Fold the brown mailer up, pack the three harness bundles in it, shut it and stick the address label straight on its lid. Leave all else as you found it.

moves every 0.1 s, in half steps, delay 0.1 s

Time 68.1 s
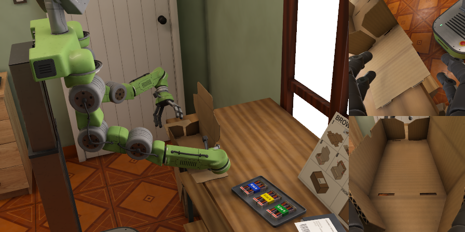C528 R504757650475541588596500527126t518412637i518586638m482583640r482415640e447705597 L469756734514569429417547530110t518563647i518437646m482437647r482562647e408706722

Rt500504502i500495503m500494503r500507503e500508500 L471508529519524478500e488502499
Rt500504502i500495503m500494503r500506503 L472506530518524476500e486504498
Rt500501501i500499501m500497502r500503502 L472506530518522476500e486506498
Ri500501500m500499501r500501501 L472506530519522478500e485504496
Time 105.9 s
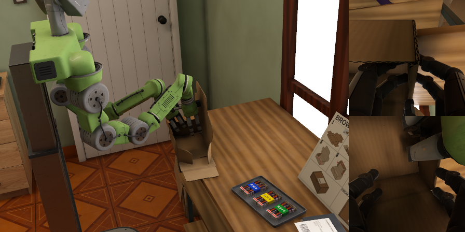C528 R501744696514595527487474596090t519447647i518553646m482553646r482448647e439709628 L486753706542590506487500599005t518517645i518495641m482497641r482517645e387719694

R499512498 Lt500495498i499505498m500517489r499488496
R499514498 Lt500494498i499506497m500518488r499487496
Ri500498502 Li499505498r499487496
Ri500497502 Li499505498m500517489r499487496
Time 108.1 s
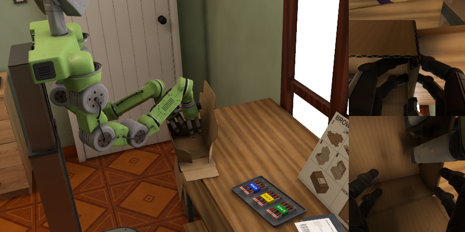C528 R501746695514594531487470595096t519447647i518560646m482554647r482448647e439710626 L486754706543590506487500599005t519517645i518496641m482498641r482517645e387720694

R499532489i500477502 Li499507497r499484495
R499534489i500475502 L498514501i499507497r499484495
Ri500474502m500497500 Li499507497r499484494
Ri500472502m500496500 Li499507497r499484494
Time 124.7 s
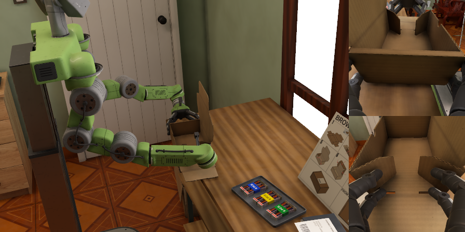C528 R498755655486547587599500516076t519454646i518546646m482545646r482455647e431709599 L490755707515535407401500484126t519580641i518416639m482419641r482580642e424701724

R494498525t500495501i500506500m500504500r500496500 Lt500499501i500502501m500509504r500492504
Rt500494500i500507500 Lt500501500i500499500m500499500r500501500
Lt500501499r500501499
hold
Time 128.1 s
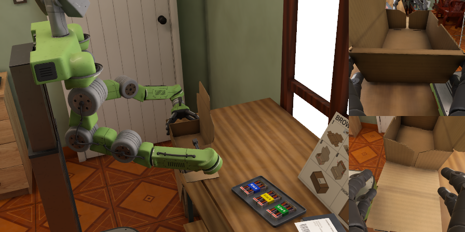C528 R499750626483555582592480533110t519437646i518563646m482563646r482437647e435704592 L490755706515534407401500484126t519583641i518417641m482420643r482581642e424701723

R489496461493476470500 Lt500478507i500536509r500463508
R487502462494476472500 Lm500536508
R487508462494476472500 Li500534509m500529506r500470507
R489516461491476471500 Lt499487505i500523508m500508502r500492503
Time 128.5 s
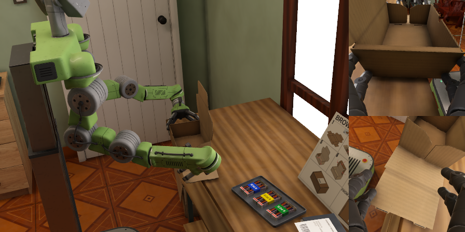C528 R496751618482563576578463550110t519437646i518563646m482563646r482437647e434704591 L490755706515535407401500484126t519581642i518419642m482431647r482570646e423701723

R489518461491476471500 Lt499492503i500516506m500501500r500500501
R487518462493476470500 Lt499495502i500511504m500494497r500505498
R487516462494476472500e486508498 Lt500496501i500507503m500490496r500510496
R487514462494478472500e487502500 Lt500498501i500505502m500488495r500511495
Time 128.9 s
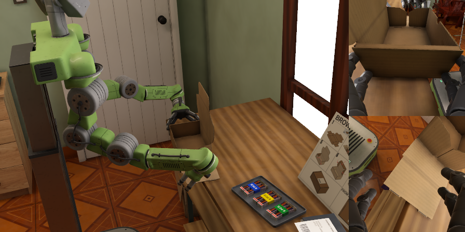C528 R494755609483571569558451565110t519437646i518563646m482563646r482437647e431706590 L490755706515535407401500484126t518583641i518420642m482429646r482572646e424701723

R488512464493478470500e485502500 Lt500499500i500502501m500496498
R487512462493476470500e483508501 Li500500501m500498499r500502499
R487510462493476470500e483506501 Lt500499500i500499500m500499500r500501500
R487508462491476471500 Lt500500501
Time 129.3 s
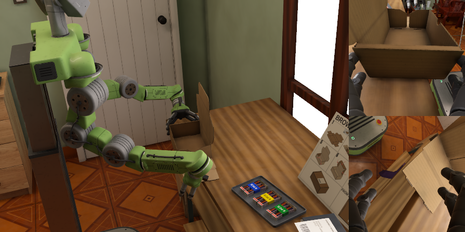C528 R492758601488577563535444575110t519437646i518563646m482563646r482437647e427707590 L490755706515535407401500484126t518583640i518418642m482421643r482581642e424701723

R487508462491476471500 Lt500497502i500505502m500503502r500496502
R487516462494476472500 Lt500492504i500513505m500512505r500488505
R488526466495478474500 Lt500486506i500521507m500520507r500480507
R493552475497484479500 Lt500488505i500518506m500516505r500484505
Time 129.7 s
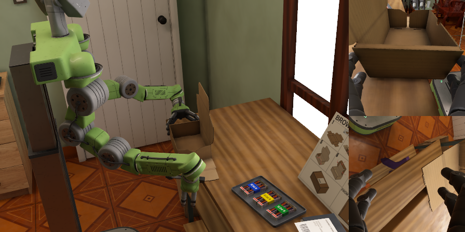C528 R489761593495582557508443582110t519437646i518563646m482563646r482437647e423712591 L490755706515534407401500484126t518582641i518419642m482426645r482575645e424701723

R496576486498490486500 Lt500486506i500518507m500509503r500492503
R498574496499494494500 Lt500489505i500514506m500502501r500499501
R500556504501498497500 Lt500491504i500510505m500499500r500502500
R500536520 Lt500493503i500509504m500497499r500505498
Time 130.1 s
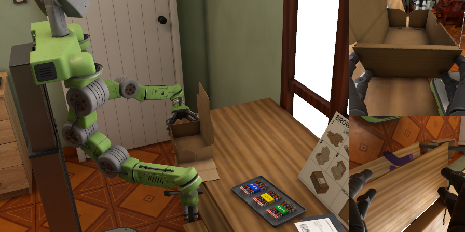C528 R489775591498583556497444583110t519437646i518563646m482563646r482437647e422720591 L490755706515535407401500484126t519581643i518419642m482431647r482570647e424701723

R499520536502502499500 Lt500494503i500507504m500495499r500502500
R498502543 Lt500495502i500507503m500497499r500502499
R494486540t500502500i500498500m500498500r500502500 Lt500496502i500506503m500497499r500502500
R494458529503502501500t500503501i500493501m500494501r500506501 Lr500502499
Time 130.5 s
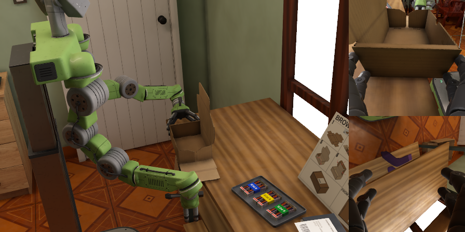C528 R489779598498582557498443582110t519437646i518563646m482563646r482437647e419721593 L490755706515535407401500484126t519581643i518418642m482427646r482573646e424701723

R496432520505502502500t500511502i500483502m500483502r500517502 Lm500498499r500502499
R499418518506502504500t500519502i500470501m500471501r500529501 Lt500496501i500505502r500502499
R502416523505500502500t500521500i500470499m500470499r500530499
R505418531505500502500t500523498i500469495m500469495r500531495 Lm500499500
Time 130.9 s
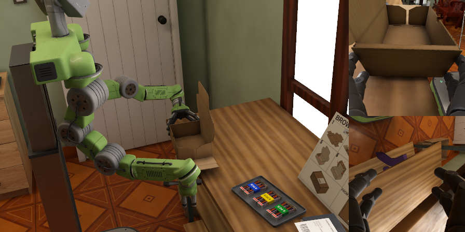C528 R489764603498580559500441580074t519452648i518541648m482541648r482458648e418715594 L490755706515534407401500484126t519582642i518417642m482425645r482576645e424701724

R509424538505498502500t500493498i500515499m500518498r500486499 Lt500497502
R515428551504494500500m500531499
R521434559501492497500t500495500i500516501m500527500r500485501
R523444564498492496500t500499500i500507499m500516497r500493499 Lt500498501
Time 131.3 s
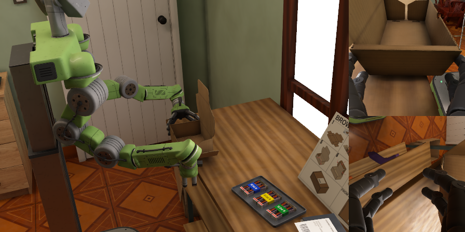C528 R492748612497579561498439579077t519452647i518545647m482548647r482455648e420708595 L490755706515534407401500484126t519581643i518417641m482424645r482576645e424701723

R525452568497492495500t500503500i500500499m500501499r500501499 Li500506503
R524460571496492495500m500495501
R522466571492492497500t500503500i500497500m500492501r500503500
R517472574487494500500m500493501 Lr500501500
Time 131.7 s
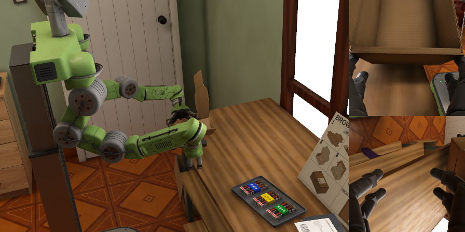C528 R497739627495581558492442581075t519455647i518546646m482552646r482455647e426705597 L490755706515534407401500484126t519582642i518418642m482424645r482576645e424701723

R510476575479494498500t500503500i500495500m500493500r500505500
R505482573474494497500t500504500i500495500
R501490568470494496500t500504500i500495500m500495500r500505500
R495504560469496495500t500504500i500495500m500495500r500504500 Lt500498501
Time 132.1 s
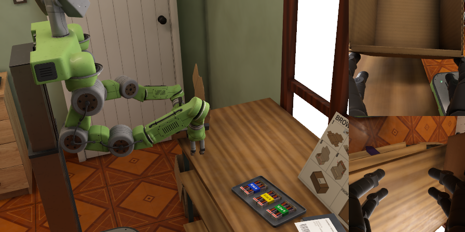C528 R500735642494590543487456589066t519459647i518541646m482544646r482459647e432701603 L490755706515534407401500484126t519580643i518421644m482424645r482577645e424701723

R491516553469500495500t500504500i500496500m500495500r500504500 Lt500501499i500498499m500496497r500503498
R491530542469500495500m500495500 Lt500502499i500496498m500494497r500504497
R493536528471500494500t500501500i500499500m500499500r500501500 Lm500495497
R497522512482500495500t500507499i500489499m500490499r500511499
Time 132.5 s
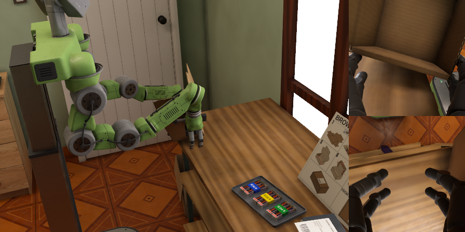C528 R498740653496598521485479597058t519463647i518537647m482539647r482463647e434702610 L490755706515534407401500484126t519581643i518420643m482420643r482580643e424701723

Rt500501500i500499500m500497500r500501500
R497500497500500500500
Re506510504
Rr500498500
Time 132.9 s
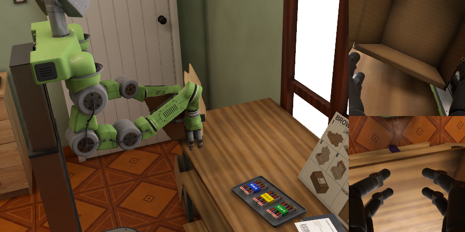C528 R498742653497599515485485598053t519465647i518534646m482535646r482466647e434703611 L490755706515534407401500484126t519582642i518419642m482419642r482581642e424701723

hold
hold
R499498498m500501500
R499502498497500499500
R500516500488500499500 Le503508501
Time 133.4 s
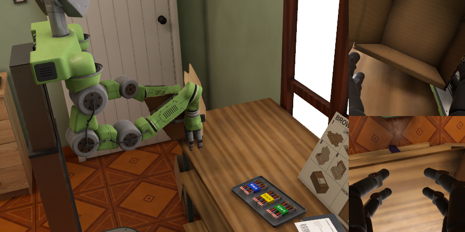C528 R498742653498599515485485598055t519464647i518535647m482535646r482465647e434703611 L490755706515534407401500484126t519582642i518419642m482419642r482581642e424701723

R498532505480500496500
R498538510480500496500
R497536512485500496500t500501500i500499500m500499500r500501500
R496534506492500497500t500505499i500494499m500494499r500506499
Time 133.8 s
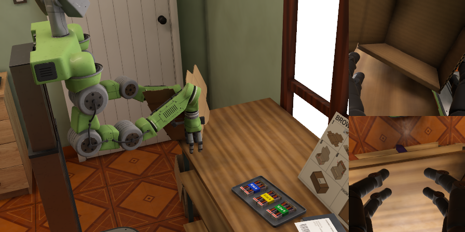C528 R498749655499600503485497599055t519464647i518535646m482536646r482465647e435705615 L490755706515534407401500484126t519582642i518418642m482419642r482581642e423702723

R497534497497500499500t500503500i500498500m500498500r500502500
R499524494t500504499i500495499m500495499r500505499
R499512494t500511498i500484497m500484497r500516497
Rt500501500i500500501m500499500r500501500
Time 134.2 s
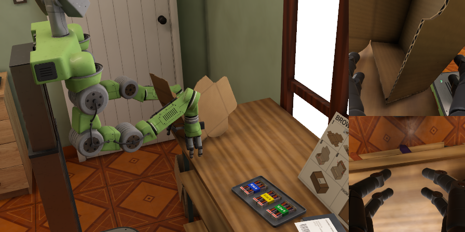C528 R498755655500600500485500599046t519469646i518531646m482531646r482469646e434708614 L490755706515534407401500484126t519582642i518418642m482419642r482581642e423702723

R499500498t500497501m500503501r500497501
Rt500494501i500508502
R499498498t500500501i500501500m500501501r500498501
R498498496t500502500r500501500
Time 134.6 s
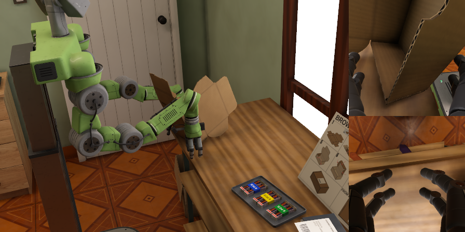C528 R498755655500600500485500599046t519469647i518531647m482531646r482470646e434708614 L490755706515534407401500484126t519582642i518418642m482419642r482581642e423702723

R499498494t500505500i500495500m500496500r500505500
R499498494t500505500i500495500m500495500r500505500
R498496492t500507498i500491498m500491498r500509498
R499494489t500502500i500498500m500498500r500501500
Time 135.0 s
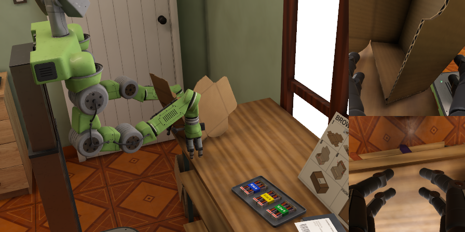C528 R498755654500600500485500599037t519474647i518526647m482527646r482474646e434708614 L490755706515534407401500484126t519582642i518418642m482419642r482581642e423702723

R499494489t500504500i500496500m500496500r500504500
R499494489i500497501m500497501r500503501
R500494491t500504500
R500494491t500504500i500496500m500496500r500504500
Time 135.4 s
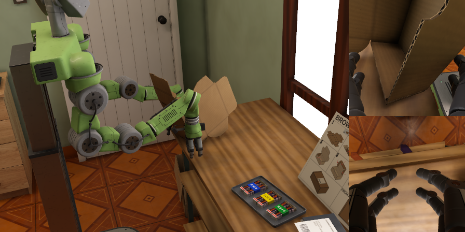C528 R499754652500600500485500599027t519479646i518522646m482522646r482478646e434708613 L490755706515534407401500484126t519582642i518418642m482419642r482581642e423702723

R500496491t500504500i500495500m500495500r500505500
R499496494t500504500i500495500m500495500r500505500
R498496496t500504500i500495500m500496500r500504500
R499496498t500504500i500495500m500495500r500505500
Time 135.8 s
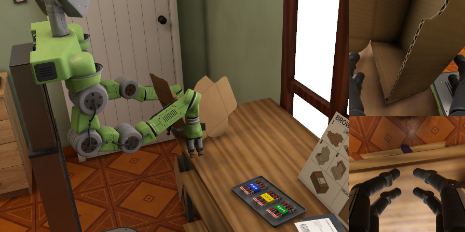C528 R499753651500600500485500599017t519483646i518517647m482517646r482483646e433708613 L490755706515534407401500484126t519582642i518418642m482419642r482581642e423702723

Rt500504500i500495500m500495500r500505500
Rt500504500i500495500m500495500r500505500
Rt500504500i500495500m500495500r500505500
Rt500504500i500495500m500495500r500505500
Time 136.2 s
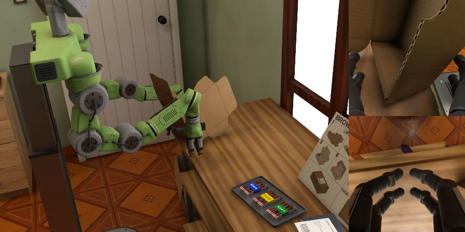C528 R499753651500600500485500599007t519488646i518511647m482511647r482489647e434708613 L490755706515534407401500484126t519582642i518418642m482419642r482581642e423702723

Rt500504500i500495500m500495500r500505500
Rt500504500i500495500m500495500r500505500
R502496490500504500500t500493500i500508500m500508500r500493500 L495498509t500501499i500499499m500498499r500502499
R507490477500512500500t500487500i500514500m500514500r500486500 L488498526
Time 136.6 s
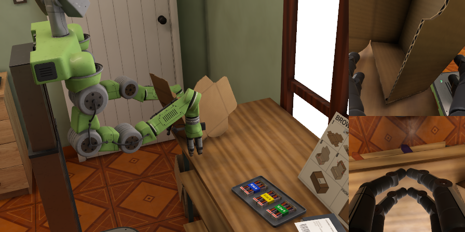C528 R499753650500600500485500599000t519492647i518507647m482507647r482493647e434707613 L490755707515534407401500484126t519582642i518418642m482419642r482581642e423701724

R514486463500522500500t500482500i500519500m500519500r500481500 L482496542503500501500i500499499
R518482454501530502500t500482500i500520500m500520500r500480500 L481492549507500501500
R517480457503534501500t500482500i500520500m500519500r500480500 L480488551514502502500
R513482467502536499500t500482500i500520500m500519500r500481500 L480484551519502502500
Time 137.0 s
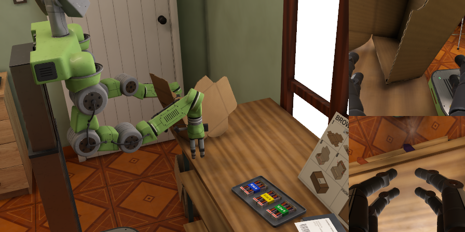C528 R502750643499600501503499600039t519472647i518527647m482527647r482473647e435705610 L487754716514537408401500484126t519582642i518418641m482417641r482583641e423698728

R511484477500536500500t500482500i500519500m500519500r500481500 L478476548521500503500t500494504i500505503m500506503r500495503
R509482482500536500500t500482500i500519500m500519500r500481500 L478468543526500503500t500488505i500510505m500511505r500490505
R507482486500538500500t500482500i500519499m500519499r500481499 L480460538529500504500t500488504i500511505m500512505r500489505
R506484489501538502500t500483500i500519499m500519499r500481499 L483458530529500506500t500491502i500510503m500510503r500490503
